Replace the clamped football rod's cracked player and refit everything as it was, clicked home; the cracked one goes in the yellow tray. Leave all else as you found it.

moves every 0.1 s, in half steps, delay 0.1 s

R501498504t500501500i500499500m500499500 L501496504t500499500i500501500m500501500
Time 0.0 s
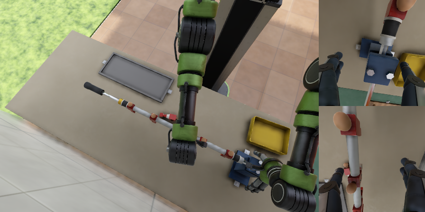C570 R526685276500600500466500406126t500425645i512574647m488574647e531600341 L599686246500600500534500594126t500575645i512426647m488426647e620599306

R502508511490500501500t500509500i500491500m500491500 L502506509490500504500t500491500i500509500m500509500
R505518526474500505500t500512500i500488500m500488500 L505516517476500509500t500488500i500512500m500512500
R507512540459502505500t500511500i500489500m500489500 L509512527461500514500t500489500i500511500m500511500
R508484544449502506500t500511499i500490499m500490499 L510486534454500518500t500489500i500511500m500511500
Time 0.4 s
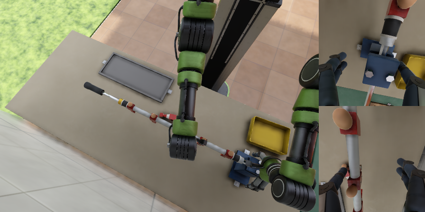C570 R527688278498599489466489407108t500436646i512562647m488562647e532610353 L599688247496599490534511594109t500564646i512438647m488438647e624608316

R507444543446500506500t500511500i500489500m500489500 L511452536451500518500t500489500i500511500m500511500
R506410536446500506500t500511500i500489500m500489500 L510422532451500518500t500489500i500511500m500511500
R503388524447500508500t500512500i500488500m500488500 L509398524451500518500t500489500i500511500m500511500
R501374513450500508500t500512500i500489500m500489500 L509382519453500516500t500489500i500511500m500511500
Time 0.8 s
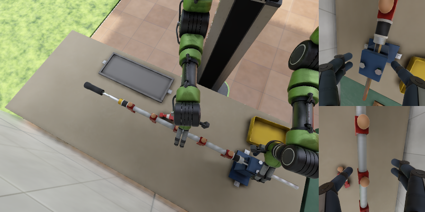C570 R528676284495591460467460414082t500450646i512549647m488549647e535622377 L601677252486592463531539586083t500550646i512451647m488451647e632621339

R479380495446504509500t500512500i500489500m500489500 L525374507452500522500t500489500i500511500m500511500
R442400472433512513500t500507500i500494500m500494500 L556370490451498529500t500489500i500511500m500511500
R399424454421520518500t500511499i500491499m500491499 L587368477449498533500t500495499i500504499m500504499
R362442447414526525500t500503500i500497500m500497500 L613370470446498533500t500481496i500515498m500515498
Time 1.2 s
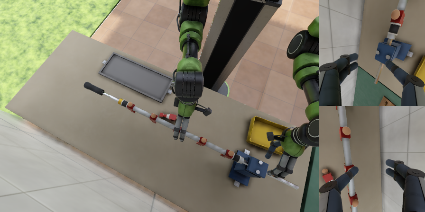C570 R520659280487571431466431436059t500462645i512538647m488538647e536625390 L607656251474575440523565572058t500538646i512463647m488463647e638625353

R339444458411528533500t500505500i500496500m500496500 L627370473444498527500t500496500i500503500m500503500
R328438475410530541500t500519495i500484497m500484497 L632370482442498523500t500483496i500514498m500514498
R330426504413530547500t500501500i500498500m500498500 L629372496443496514500t500506502i500497501m500497501
R340412533416530553500t500495501 L619376508446496509500
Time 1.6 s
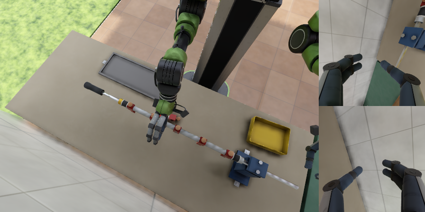C570 R493648274464526410476404482036t500475643i512528645m488528645e537626402 L628634246466548420511587548036t500525644i512473646m488473646e643626362

R357400560420528557500 L601392516452496504500t500510502
R380388585422526563500 L577414519463496501500
R415372591422524563500 L549442515475496499500
R451352583419518560500 L525468510
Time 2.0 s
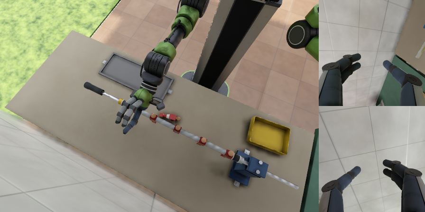C570 R471628285452471417510404528051t500465646i512533647m488533647e542626412 L643619249467528410509596527051t500535646i512467647m488467647e643626368

R488338573417512557500
R515334570417506554500
R533348562424502559500
R541372541437500571500
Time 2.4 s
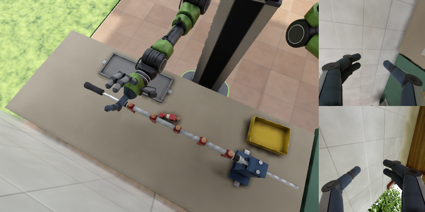C570 R472601297465425444538433564051t500465646i512534647m488534647e543626413 L644617249467526409509597524052t500535646i512467647m488467647e642626369

R539410505457500583500
R534450460480502594500
R530486426498502599500
R527514405511500601500
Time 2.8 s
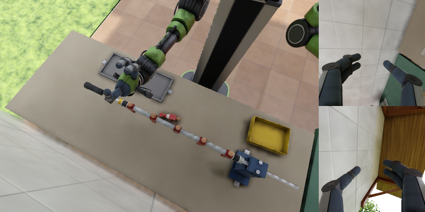C570 R479589294508410458562471573051t500465646i512534647m488534647e535626401 L644617249468526409509597524052t500535646i512467647m488467647e642626369

R524538402520492599500
R520556406524486597500
R512574418530478595500
R503590432536470592500
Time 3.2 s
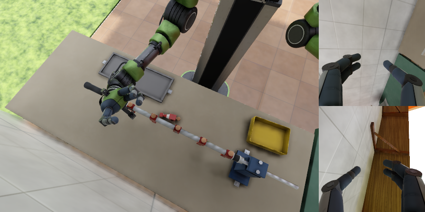C570 R484598277556433451566500575051t500465646i512534647m488534647e519622383 L644617249468526409509597525052t500535646i512467647m488467647e642626369

R491604454541464587500
R477610478547458581500
R466602501548458570500
R462584521543462556500
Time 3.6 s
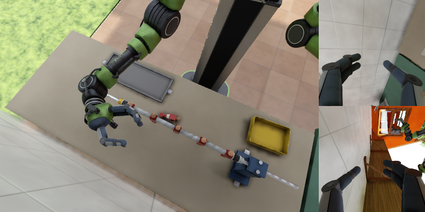C570 R482616271588479457546507589051t500465646i512534647m488534647e502611370 L644617249467526409509597524052t500535646i512467647m488467647e642626369

R469556526532472538500
R484530521
R495510510509494510500
hold
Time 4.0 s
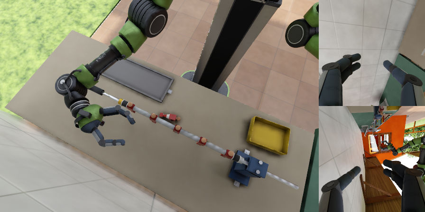C570 R478625275594499466534500594051t500465646i512534647m488534647e494605367 L643617249468526409509597524052t500535646i512467647m488467647e642626369

hold
hold
R501498501
hold
L503498503
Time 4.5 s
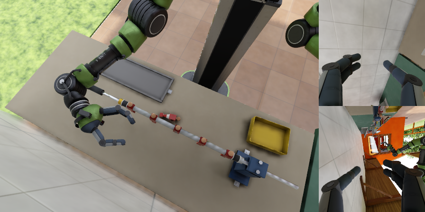C570 R478625275594500466534500594051t500465646i512534647m488534647e494605366 L644617249468526409509597524052t500535646i512467647m488467647e642626369

R503496503
hold
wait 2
R503498503
B499496499
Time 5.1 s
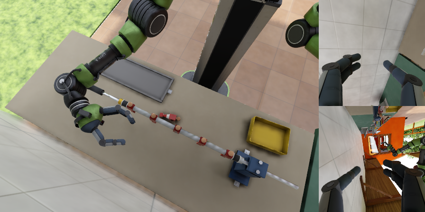C570 R478624275594500466534500594051t500465646i512534647m488534647e494606367 L644617249468526409509597524052t500535646i512467647m488467647e642626369

B496488498
B493479497
B490470495
B488462493
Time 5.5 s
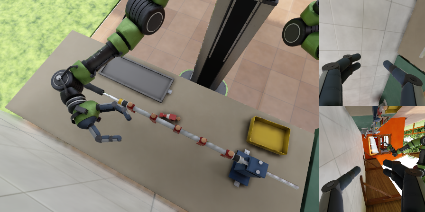C570 R471624280594501465535500594051t500465646i512534647m488534647e488606373 L637617253467526409509597525052t500535646i512467647m488467647e635626374

B486455492
B484450491
B482445491
B481441490
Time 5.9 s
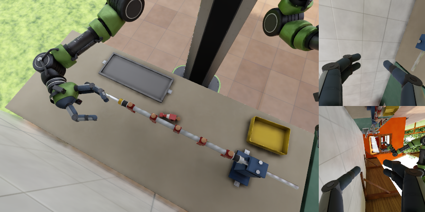C570 R449624298593500463537500593051t500465646i512534647m488534647e469606389 L614617266464526410510597524052t500535646i512467647m488467647e617626387

B480438489
B479436488
B479435489
B479436489
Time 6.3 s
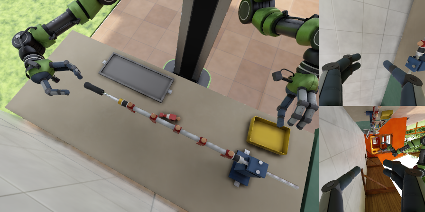C570 R423624320592500460540500592051t500465646i512534647m488534647e446606411 L587617283461526412511597524052t500535646i512467647m488467647e594626404

B480438489
B481441490
B482446491
B484451491
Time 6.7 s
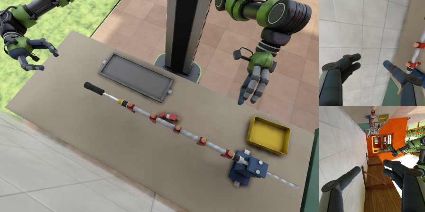C570 R399625343590500457543500590051t500465646i512534647m488534647e425606432 L562617301459526413512597523052t500535646i512467647m488467647e573626420

B486457492
B489464494
B491472495
B494481496
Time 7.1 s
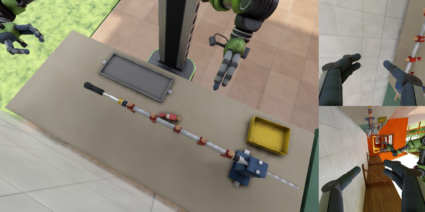C570 R385624357589500455545500589051t500465646i512534647m488534647e413606446 L546616312457526413512597523052t500535646i512467647m488467647e560626431

B496489498
hold
hold
L506500500
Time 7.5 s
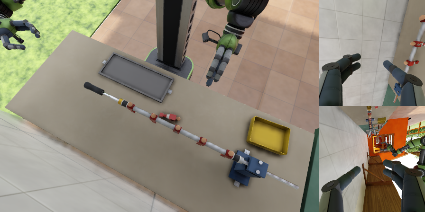C570 R383624359589500455545500589051t500465646i512534647m488534647e411606448 L544617313457526414512597523052t500535646i512467647m488467647e558626433

hold
hold
hold
hold
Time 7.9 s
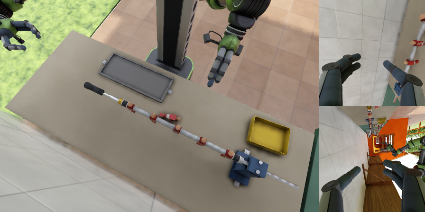C570 R383624359589500455545500589051t500465646i512534647m488534647e411606448 L545617313457526414512597523052t500535646i512467647m488467647e558626433

hold
hold
hold
R504502502 L503504500
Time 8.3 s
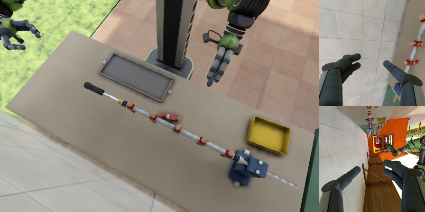C570 R383624359589500455545500589051t500465646i512534647m488534647e411606448 L544617313457526414512597523052t500535646i512467647m488467647e558626433

R503510503e499510499 L501512501e500512497
R501522504e499524499 L501524504e500526497
R500536503e499538499 L501536504e500540497
R501546501e497546497 L501546501e500548497
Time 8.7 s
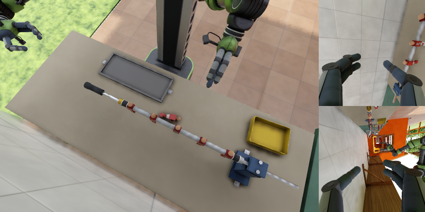C570 R383628359589500455545500589051t500465646i512534647m488534647e411609448 L544620314457526414512597523052t500535646i512467647m488467647e558630433

R503556500e496548496 L503556500e500552500
R503562500e496548496 L503564500e500554503
R501560501e496550496 L503562503e500554503
R501558501e497552497 L503560503e500554503
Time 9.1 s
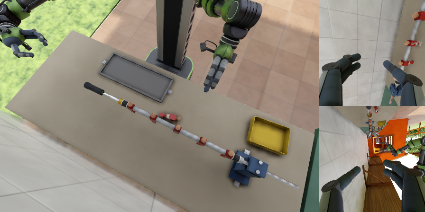C570 R383638359589500455545500589051t500465646i512534647m488534647e410617448 L545630313457526414512597523052t500535646i512467647m488467647e558638434

R503554503e497552497 L501556501e500554500
R503550503e499552499 L501552501e500554497
R501552501e499552499 L501552501e500554497
R501554501e497552497 L501554501e500556497
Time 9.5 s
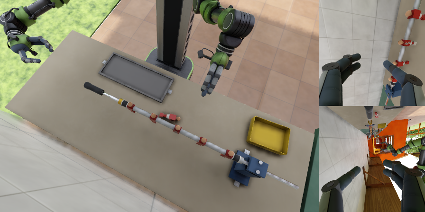C570 R383647359589500455545500589051t500465646i512534647m488534647e410626448 L544640313457526414512597523052t500535646i512467647m488467647e558647434

R501552501e499554499 L501552501e500556497
R501552501e499554499 L501554501e500556497
R503554503e499554499 L503554503e500556497
R503552503e499554499 L503552503e500556497
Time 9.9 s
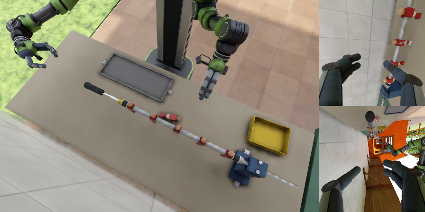C570 R383656359589500455545500589051t500465646i512534647m488534647e410635448 L544649313457526414512597523052t500535646i512467647m488467647e558657434

R503552503e499554499 L503554503e500554497
R501552501e499552499 L501554501e500554497
R503554500e497552497 L501554501e500554497
R503552500e499552499 L501552501e500554497
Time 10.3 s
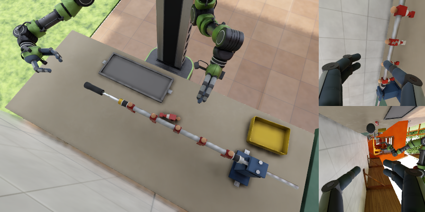C570 R383666359589500455545500589051t500465646i512534647m488534647e410645448 L544658313457526414512597523052t500535646i512467647m488467647e558666434

R503552500e499552499 L501554501e500554497
R501552501e499552499 L503554500e500554497
R501550501e499552499 L503552500e500554497
R501550501e499552499 L501552501e500554497
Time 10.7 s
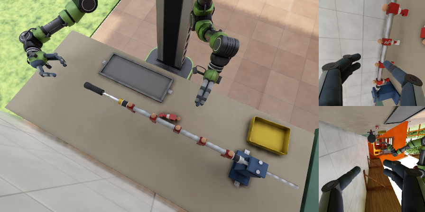C570 R383675359589500455545500589051t500465646i512534647m488534647e410654448 L545667313457526414512597523052t500535646i512467647m488467647e558675434

R501550501e499552499 L501550501e500554497
R501548501e500554500 L501548501e502554496
R501538501e501554501 L501538501e500554492
R503526503e501542501 L501528501e500540492
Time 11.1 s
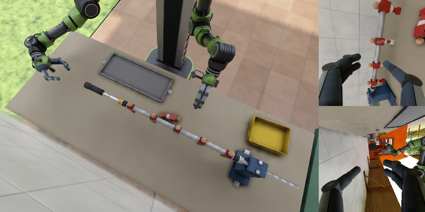C570 R383683359589500455545500589051t500465646i512534647m488534647e410663448 L544675313457526414512597523052t500535646i512467647m488467647e558684433

R503514503
hold
hold
hold
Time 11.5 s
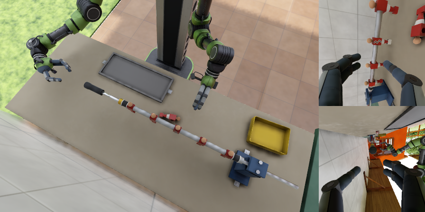C570 R383684359589500455545500589051t500465646i512534647m488534647e411666448 L544677313457526414512597523052t500535646i512467647m488467647e558687433

hold
R529506487t500503500i500497500m500497500 L492508480506500497500t500496500i500504500m500504500
R562512473t500507498i500495499m500495499 L481516455513500493500t500495500i500505500m500505500
R600520455t500502500i500498500m500498500 L466526425522500488500t500495500i500505500m500505500
R623524445t500509498i500493499m500493499 L459534405528500486500t500490497i500508498m500508498
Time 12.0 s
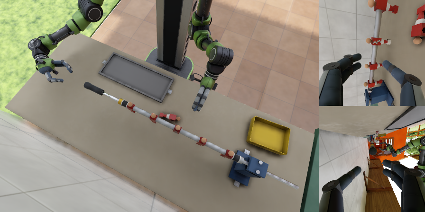C570 R388686357589500455545500589044t500469645i512531646m488531646e416669448 L542678309457530415514595527045t500532646i512470647m488470647e558686425

R630520441t500498501i500501501m500501501 L455538400526500487500t500498500i500501500m500501500
R629514442 L457538406522500491500
R621506443 L462534423513500493500
R616502446i500501500m500501500 L470528441i500499500m500499500
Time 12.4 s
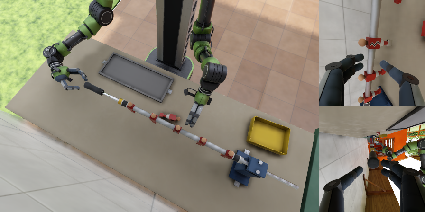C570 R409689347589500455545500589044t500469645i512530647m488530647e428675449 L535685293460545420520589540039t500528645i512472647m488472647e557683406

R601500453 L482518465
R582498463 L491510484
R552498477
R526498490
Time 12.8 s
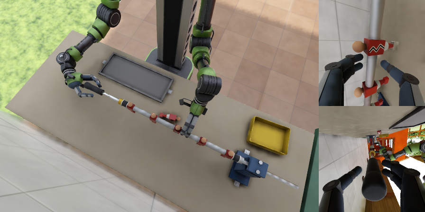C570 R425689339589500455545500589046t500468646i512531647m488531647e435677448 L532689287460547421521588542040t500529646i512472647m488472647e556682403

hold
hold
hold
hold
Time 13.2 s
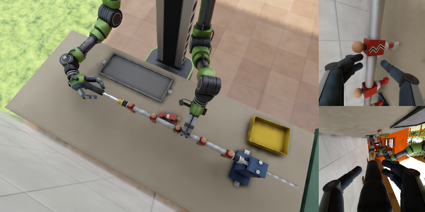C570 R427689338589500455545500589046t500468646i512531647m488531647e435677449 L532689287460547421521588542040t500529646i512472647m488472647e556682403

Rt500504500i500495500m500495500 Lt500495500i500504500m500504500
Rt500505500 Lt500492500i500508500m500508500
Rt500505500i500495500m500495500 Lt500494498i500504499m500504499
Rt500505500i500495500m500495500 Lt500497500i500502500m500502500
Rt500505500i500495500m500495500 Lt500496500i500505500m500505500
